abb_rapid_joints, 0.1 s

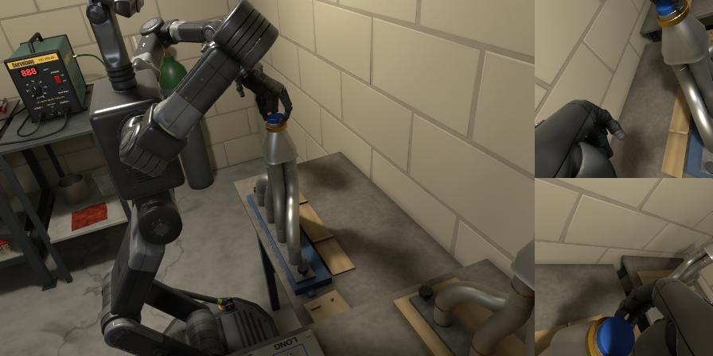R joints 133 18 -105 121 -80 99 -41, 349 -78 421, 2 1 -100, 70 -71 1, 38, tips 16 17 124, 24 71 125, 6 69 124, -10 43 56, -22 42 51. L joints 134 68 -117 129 104 -56 13, 354 193 396, -3 0 -100, -69 72 2, 36, tips 15 -12 124, 15 -81 125, 6 -44 74, -10 -40 66, -21 -39 59. Torso joints 368. Base. Camera 69 -1062 876, 19 82 -53, 94 -31 -13
T_ROB_R: MoveAbsJ [133.0,18.2,-105.4,121.0,-79.9,98.6,-40.8], vmax, fine, tool0;
T_ROB_R: g_MoveTo 37.5;
T_ROB_R: Set_thumb [15.6,17.3,124.4];
T_ROB_R: Set_index [24.1,71.1,125.0];
T_ROB_R: Set_middle [5.7,68.6,123.5];
T_ROB_R: Set_ring [-10.0,43.0,55.8];
T_ROB_R: Set_little [-21.8,41.6,51.3];
T_ROB_L: MoveAbsJ [133.8,68.2,-116.9,128.9,103.7,-56.4,13.3], vmax, fine, tool0;
T_ROB_L: g_MoveTo 35.8;
T_ROB_L: Set_thumb [14.9,-11.7,124.3];
T_ROB_L: Set_index [14.9,-81.4,125.3];
T_ROB_L: Set_middle [6.3,-43.6,74.1];
T_ROB_L: Set_ring [-9.9,-40.2,65.7];
T_ROB_L: Set_little [-21.0,-38.7,59.2];
Set_torso [368.1];
Set_base [0.0,0.0,0.0];

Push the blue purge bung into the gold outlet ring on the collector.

T_ROB_R: MoveAbsJ [133.2,18.7,-105.2,121.7,-79.7,98.6,-40.6], vmax, fine, tool0;
T_ROB_R: g_MoveTo 22.6;
T_ROB_R: Set_thumb [17.6,47.4,116.4];
T_ROB_R: Set_index [22.1,57.1,122.0];
T_ROB_R: Set_middle [5.7,56.7,119.5];
T_ROB_R: Set_ring [-10.1,43.3,55.6];
T_ROB_R: Set_little [-21.1,40.7,52.0];
T_ROB_L: MoveAbsJ [133.8,68.1,-116.9,128.9,103.7,-56.4,13.4], vmax, fine, tool0;
T_ROB_L: Set_thumb [15.4,-11.4,124.3];
T_ROB_L: Set_index [15.2,-81.6,125.3];
T_ROB_L: Set_middle [6.3,-43.6,73.8];
T_ROB_L: Set_ring [-10.0,-40.1,65.8];
T_ROB_L: Set_little [-20.7,-38.7,59.2];
